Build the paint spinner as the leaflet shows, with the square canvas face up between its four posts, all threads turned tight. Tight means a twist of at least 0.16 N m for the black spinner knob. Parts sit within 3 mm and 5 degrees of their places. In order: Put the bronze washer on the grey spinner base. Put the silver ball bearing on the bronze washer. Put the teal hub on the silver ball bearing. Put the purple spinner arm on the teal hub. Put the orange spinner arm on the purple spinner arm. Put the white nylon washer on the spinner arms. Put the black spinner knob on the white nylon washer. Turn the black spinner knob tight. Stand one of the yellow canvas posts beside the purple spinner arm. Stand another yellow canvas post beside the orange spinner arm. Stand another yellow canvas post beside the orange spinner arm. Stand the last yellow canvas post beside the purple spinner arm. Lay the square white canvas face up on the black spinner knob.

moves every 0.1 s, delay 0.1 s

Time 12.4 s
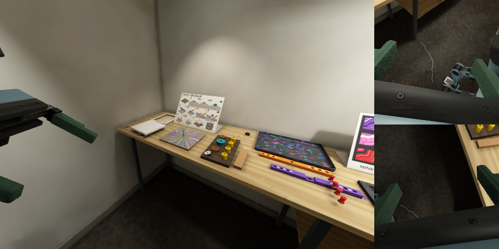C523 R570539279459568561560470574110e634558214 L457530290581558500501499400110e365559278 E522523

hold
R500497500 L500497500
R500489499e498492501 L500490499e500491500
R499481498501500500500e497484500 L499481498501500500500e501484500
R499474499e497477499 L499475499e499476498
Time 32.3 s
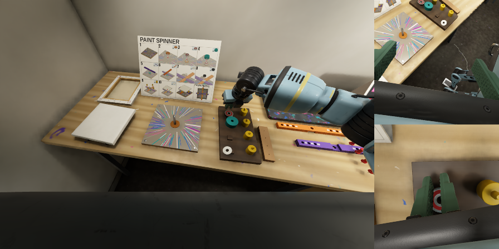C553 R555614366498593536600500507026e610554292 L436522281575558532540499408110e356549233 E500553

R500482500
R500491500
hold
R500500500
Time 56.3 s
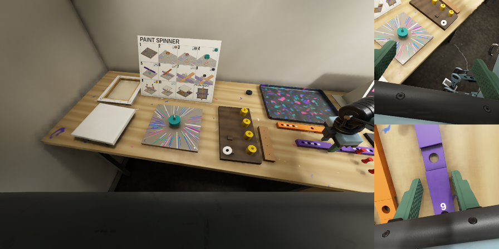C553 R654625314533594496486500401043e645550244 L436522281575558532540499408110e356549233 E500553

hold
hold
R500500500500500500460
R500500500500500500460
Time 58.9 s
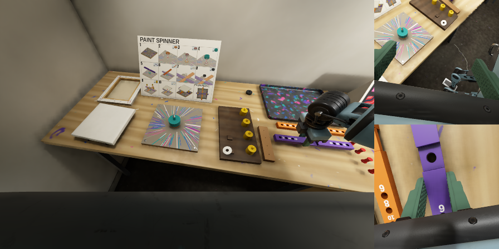C553 R628620318533594496487501401029e642552253 L436522281575558532540499408110e356549233 E500553

R470455504500480499500
R457459507499471499500
R446474509499463500500
R438489510500458500500
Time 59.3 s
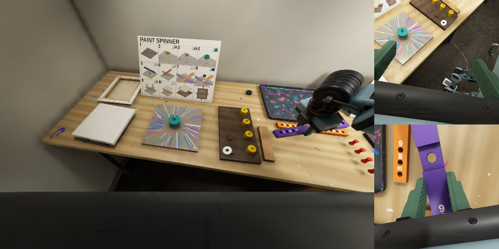C553 R613602321533594508523500403029e642548255 L436522281575558532540499408110e356549233 E500553

R434497510500456500500e488500524
R434500510500456500500e485500527
R433500510500456500500e482501529
R432501509500456500500e481503529
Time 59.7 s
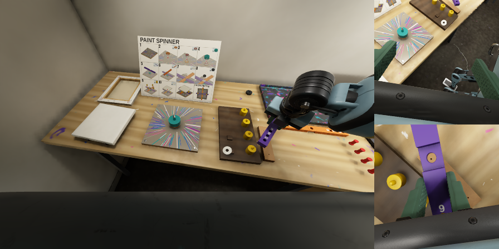C553 R580601326519594528584499446029e634548268 L436522281575558532540499408110e356549233 E500553

R432500509501456501500e479502528
R433501507500456501500e476502529
R433500507500456500500e474502529
R432500507501455500500e470502529
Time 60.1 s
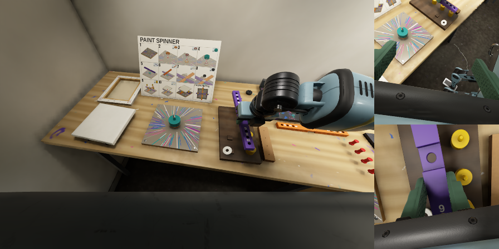C553 R550601329497594533599499511029e623549282 L436522281575558532540499408110e356549233 E500553

R432499506501455501500e467501528
R432500505500456501500
R433500505500456501500
R434500505500457501500
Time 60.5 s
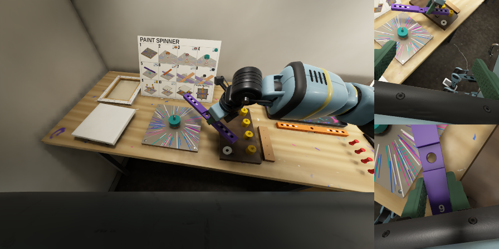C553 R520601331476594523570500572029e606550294 L436522281575558532540499408110e356549233 E500553

R439499504501460501500
R447499503501464501500
R461500503501473500500
R476500502500483500500
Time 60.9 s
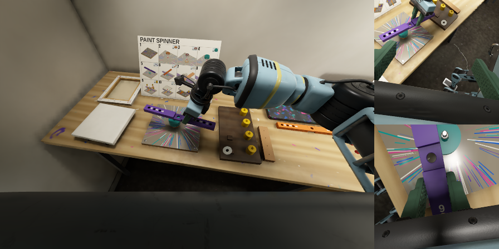C553 R499601333467594509527500596029e591551301 L436522281575558532540499408110e356549233 E500553

R489500501500492501500
hold
hold
hold
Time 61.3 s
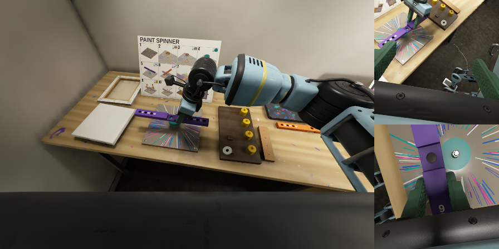C553 R494602333466594506516500599029e584552302 L436522281575558532540499408110e356549233 E500553

R501501508
R503502517
R504503521500499500500
R503504520
